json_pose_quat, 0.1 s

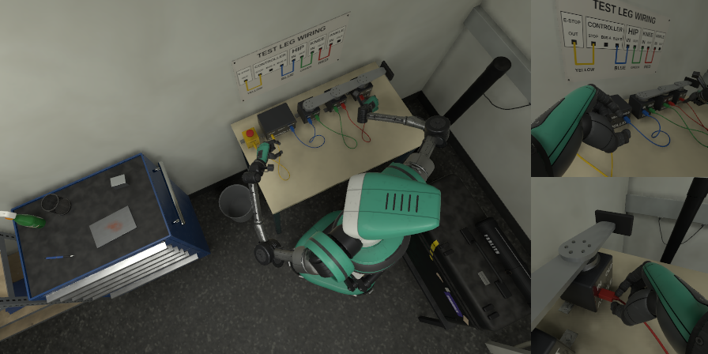R 482 -548 50, 52 -21 -83, -25 -96 8, 2, tips 15 36 123, 16 61 125, 7 44 67, -10 42 60, -21 40 54. L 535 2 203, -16 -75 -64, -84 44 -30, 13, tips 15 -27 124, 15 -67 125, 6 -43 74, -10 -40 66, -22 -39 60. Base. Camera 61 390 1620, 27 -16 -95, -66 -75 -6
{"right": {"position": [0.482, -0.548, 0.050], "rotation": [0.077, 0.949, -0.110, 0.284], "gripper": 0.002, "thumb": [0.015, 0.036, 0.123], "index": [0.016, 0.061, 0.125], "middle": [0.007, 0.044, 0.067], "ring": [-0.010, 0.042, 0.060], "little": [-0.021, 0.040, 0.054]}, "left": {"position": [0.535, 0.002, 0.203], "rotation": [0.271, 0.413, -0.805, 0.329], "gripper": 0.013, "thumb": [0.015, -0.027, 0.124], "index": [0.015, -0.067, 0.125], "middle": [0.006, -0.043, 0.074], "ring": [-0.010, -0.040, 0.066], "little": [-0.022, -0.039, 0.060]}, "base": [0.000, 0.000, 0.000]}

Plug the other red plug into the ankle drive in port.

{"right": {"position": [0.477, -0.544, 0.069], "rotation": [0.077, 0.949, -0.109, 0.285], "gripper": 0.015, "thumb": [0.015, 0.026, 0.125], "index": [0.015, 0.068, 0.126], "middle": [0.007, 0.044, 0.074], "ring": [-0.010, 0.041, 0.062], "little": [-0.022, 0.039, 0.057]}, "left": {"position": [0.534, 0.002, 0.203], "index": [0.015, -0.066, 0.125], "middle": [0.006, -0.044, 0.074], "little": [-0.021, -0.039, 0.060]}}
